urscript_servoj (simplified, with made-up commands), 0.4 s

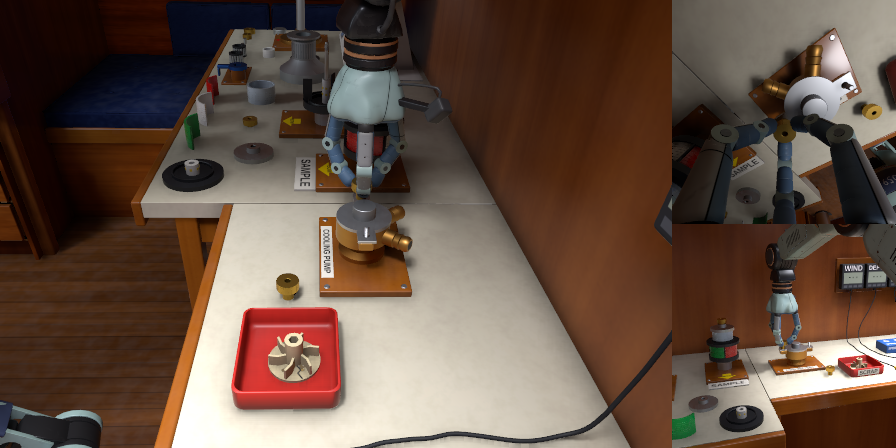R joints -2 38 64 0 68 168, 600 17 91, 0 0 -100, -97 -24 1, 20, tips 0 -17 146, 17 7 146, -15 10 146. Torso joints 210. Camera 436 -530 410, 19 80 -56, 98 -22 2
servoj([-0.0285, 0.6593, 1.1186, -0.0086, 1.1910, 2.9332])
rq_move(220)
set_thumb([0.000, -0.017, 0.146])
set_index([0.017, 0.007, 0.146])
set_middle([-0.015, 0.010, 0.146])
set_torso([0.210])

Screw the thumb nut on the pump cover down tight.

servoj([-0.0272, 0.6584, 1.1175, -0.0084, 1.1933, 2.9373])
rq_move(207)
set_thumb([0.000, -0.022, 0.146])
set_index([0.021, 0.009, 0.146])
set_middle([-0.018, 0.012, 0.146])
